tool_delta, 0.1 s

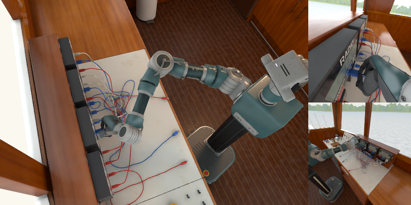R -155 992 358, -47 87 -12, -26 -1 96, 0, tips 16 38 105, 19 54 107, 6 44 69, -10 40 61, -21 40 55. Base. Camera 1985, 7 89 46, 100 -8 0

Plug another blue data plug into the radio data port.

R509496504499501501500t504517489i504483488m500500498r500500498l500500498 B500500500
